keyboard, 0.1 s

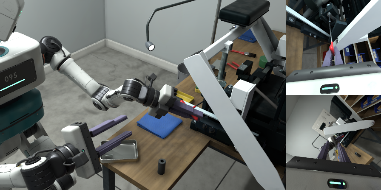R -32 548 638, 69 7 73, 31 88 -37, 36. L 220 669 847, 92 39 -1, 38 -89 -25, 10. Camera 1632, 2 57 82, 100 -4 0

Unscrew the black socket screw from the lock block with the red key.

L> a5 f3 w3 i7 e2 j8 x10
